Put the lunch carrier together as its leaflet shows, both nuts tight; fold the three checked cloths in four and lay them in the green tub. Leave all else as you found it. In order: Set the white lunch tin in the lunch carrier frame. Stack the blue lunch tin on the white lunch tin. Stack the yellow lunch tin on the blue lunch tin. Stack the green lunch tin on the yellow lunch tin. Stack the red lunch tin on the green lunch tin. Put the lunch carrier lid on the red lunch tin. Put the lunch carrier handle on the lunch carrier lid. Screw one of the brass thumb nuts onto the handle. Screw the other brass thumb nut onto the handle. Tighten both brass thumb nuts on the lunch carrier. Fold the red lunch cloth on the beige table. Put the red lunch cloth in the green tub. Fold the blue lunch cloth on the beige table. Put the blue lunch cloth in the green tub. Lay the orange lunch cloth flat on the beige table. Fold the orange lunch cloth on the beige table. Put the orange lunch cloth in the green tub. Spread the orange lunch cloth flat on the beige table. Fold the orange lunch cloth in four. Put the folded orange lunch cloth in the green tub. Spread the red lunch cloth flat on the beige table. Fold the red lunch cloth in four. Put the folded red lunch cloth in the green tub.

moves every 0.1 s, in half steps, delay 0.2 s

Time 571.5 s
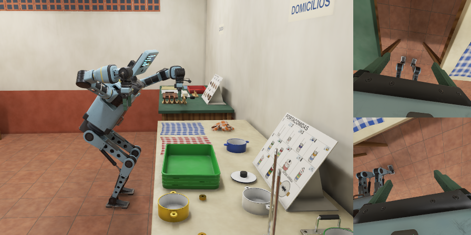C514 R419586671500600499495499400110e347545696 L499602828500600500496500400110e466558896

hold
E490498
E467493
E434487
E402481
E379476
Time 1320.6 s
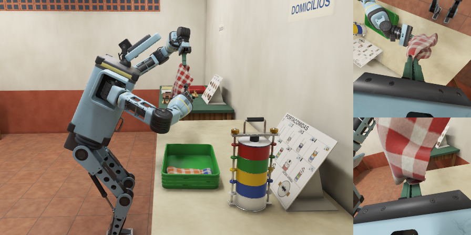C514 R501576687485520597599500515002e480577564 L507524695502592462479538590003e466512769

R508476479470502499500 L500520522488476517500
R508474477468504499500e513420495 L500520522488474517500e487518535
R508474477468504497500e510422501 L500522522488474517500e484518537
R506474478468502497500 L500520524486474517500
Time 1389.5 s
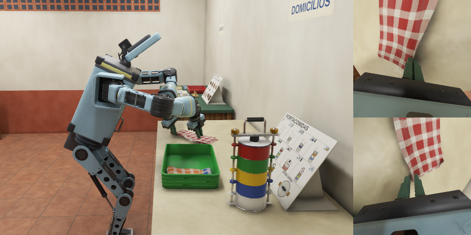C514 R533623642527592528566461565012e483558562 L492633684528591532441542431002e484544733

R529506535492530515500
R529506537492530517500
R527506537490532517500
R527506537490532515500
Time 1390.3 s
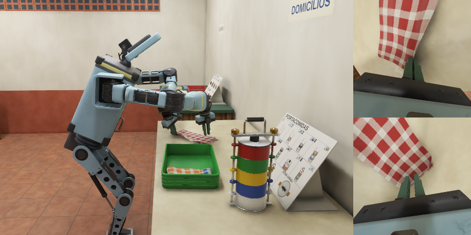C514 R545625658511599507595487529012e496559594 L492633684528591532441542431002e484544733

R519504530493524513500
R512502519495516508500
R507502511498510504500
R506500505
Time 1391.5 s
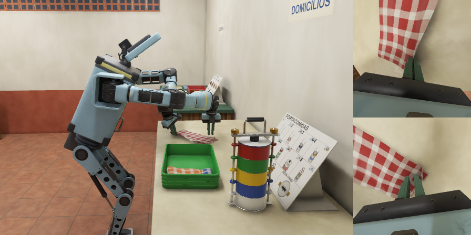C514 R550629667500600500600500507012e496562613 L492633684528591532441542431002e484544733

R508516501
R518508500
R528502501
R532500501
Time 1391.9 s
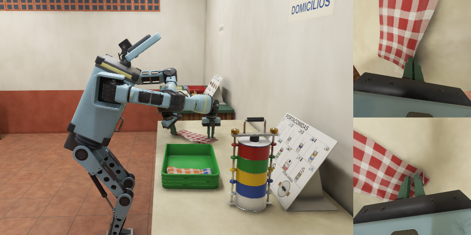C514 R551634667500600500600500507012e495565616 L492633684528591532441542431002e484544733

R530500501
R524502500
R516502500
R510504499
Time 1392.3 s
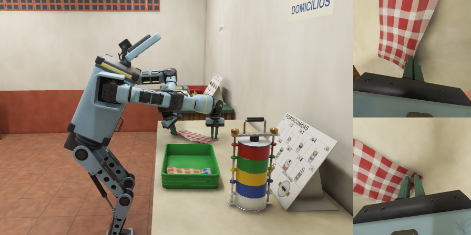C514 R557634667500600501600500508012e492566629 L492633684528591532441542431002e484544733

R504506498
hold
R500502500
R500494500498502500500
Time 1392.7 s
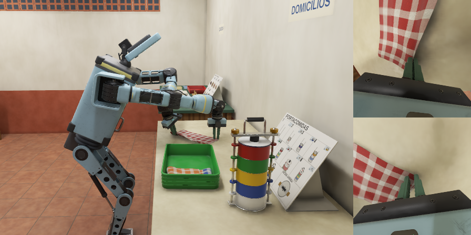C514 R559635667500600501600500508012e491566634 L492633684528591532441542431002e484544733

R498482500
R490466495500500500500
R481458488e524470418
R471454485
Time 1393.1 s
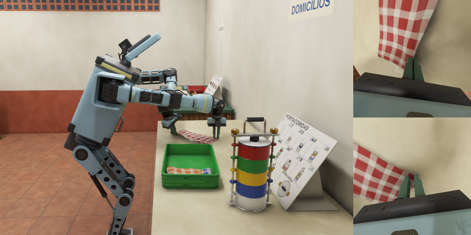C514 R559632668500600500600500507012e493564628 L492633684528591532441542431002e484544733

R457450484
R459456484
R477478490
hold
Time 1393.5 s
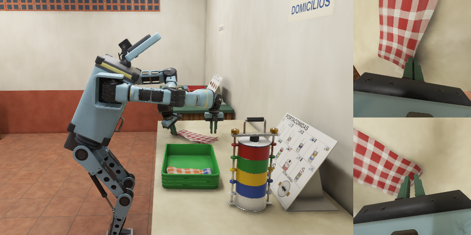C514 R552622664501600500600499507012e497558610 L492633684528591532441542431002e484544733

hold
hold
hold
R496500498 L498498498500500500531
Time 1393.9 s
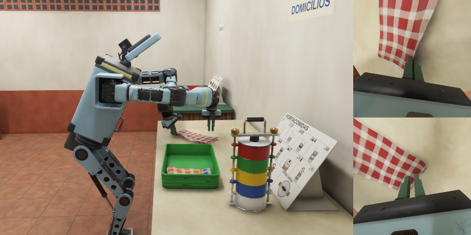C514 R550621664500600500600500507012e497557609 L492633684528591532441542431002e484544733

R492498495500502500540 L496494496
R487498491500502500540
R479496488502502500540 L498498498
R473496485502504500531 L496498496e499490490
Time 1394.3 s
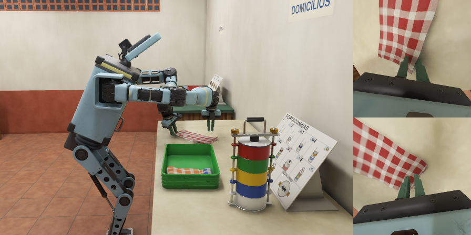C514 R549620663500600500600500506022e497557606 L492632683528591532441542431033e484544733

R470496483502506500500 L495492493e499490490
R468496481502506500500 L493484491
R468496483502506500500 L491478489
R469496485502504500500 L487472487
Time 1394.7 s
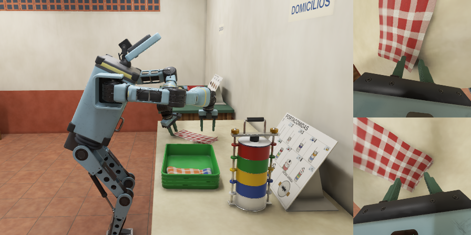C514 R543620659500600501600500503060e496557597 L491631682528591532441542431033e484542731

R470498483502504502500 L487470487500502502527
R470498481502504502500 L497472492500508504500
R468496483502506500500e493492467 L510478501495512506500
R468496483502506500500e491490465 L525484512493520509500
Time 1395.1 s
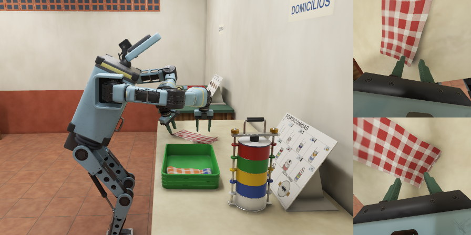C514 R536619656500600503600500499060e495557589 L489625680527591531439541432050e483539731

R470496483502504500500 L534490521491526511500
R470496483502504500500 L540492526491530513500
R470494483502506500500 L543492528490532515500
R470496483502506502500 L545494529490532515500
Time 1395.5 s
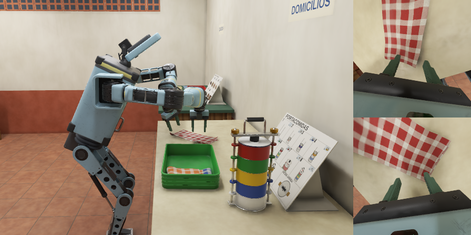C514 R529618652501600504600499495060e493555581 L494622683525594522426533441060e482537742

R470496483502504502500 L543494528488530515500e489502555
R471498487502506500500 L543492530488530515500e487500555
R475498493504510500525 L543492530491532513500
R482500502504514500500 L541492528491532513500
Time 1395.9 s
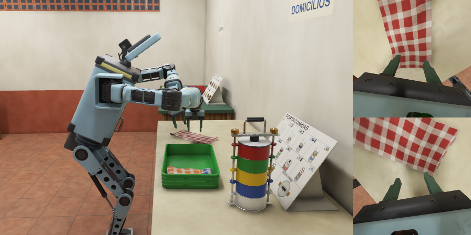C514 R522617648501600506600500491060e490555575 L504620689517598509411519458060e480537756

R487502511504516498500 L539494528489532513500
R492504521504518498500 L538496526491532513500
R495504528504522498500 L538494522491532513525
R497506530504524498500 L535496511493532511500
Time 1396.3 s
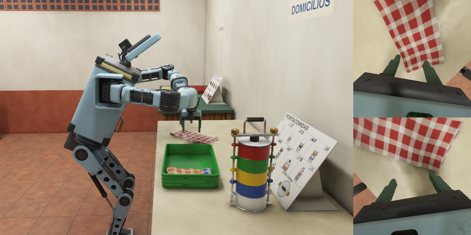C514 R519617649502600509598499482085e490556573 L512619694509600499403509477060e478540762

R497506530504524498500e506500517 L532500501493534507500
R497504528506522499500 L527504489494536503500
R497504526506522499500 L526506484494536501500
R495506528504522498500 L522508480494534501500
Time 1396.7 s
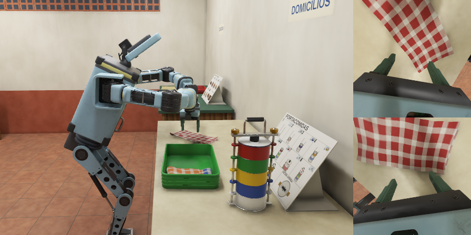C514 R518618656506599511593499463085e491557577 L520618697499600491400499505085e478545762

R497504528504522498500 L524504480494534501500e511512471
R497504528504522498500 L524506480494536501500e511512467
R497504528504522496500 L524506480494536501500e509516467
R497504526506520499500 L522506480494536501500e507518469
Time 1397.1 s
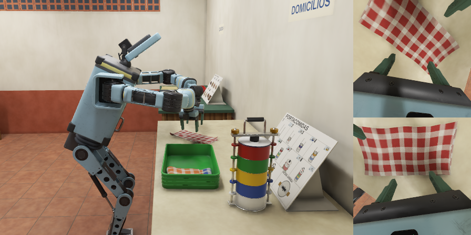C514 R517620662509599514585499448085e492559581 L526619693494599487405498531085e480549756

R498504522504518498500 L522506482494534501500e507516467
R499504514502512498500 L520506484496530502500
R499500510502506498500 L519502486496526500500
R500500504502504500500 L513504489498520500500
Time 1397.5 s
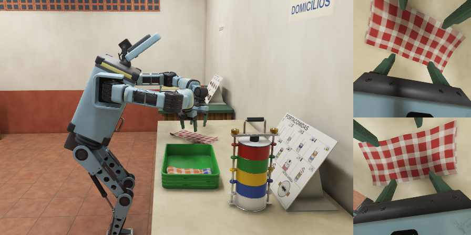C514 R517620667513598515578500437085e493560584 L530621689489598485415499553085e482552751

R500500502 L507504493498512500500
hold
hold
L500500500500500500500
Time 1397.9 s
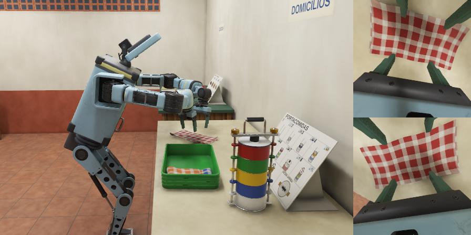C514 R517621668514598516575500434085e493560585 L533621687486598484424500565085e483554745

hold
hold
R500506500 L498504500
R500512500 L496510500
R502522500 L492522497
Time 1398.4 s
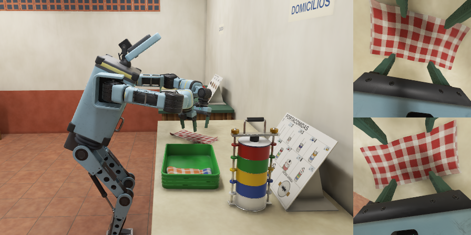C514 R517621668514598516575500434085e493560585 L533621687486598484424500566085e483554745

R502530500 L488532497
R502536502 L488538497
R502536502 L488536497
R502534500 L490534497
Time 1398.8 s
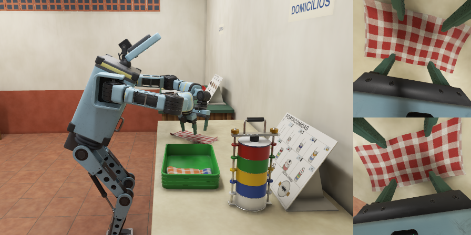C514 R517627668514598516575500434085e493564585 L531628686486598484424500565085e483557745

R502528500e500508504 L494528499
R500522500 L496520500
R500516500 L498516500
R500510500 L500510500
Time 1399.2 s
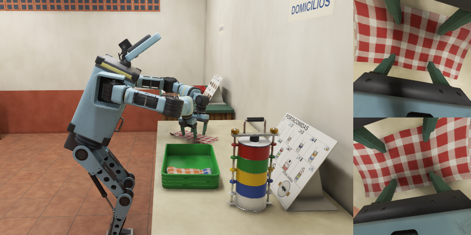C514 R517633668514598516575500434085e493566586 L529634686486598484424500566085e482561745

R500506500 L502506498
hold
L500502500
hold
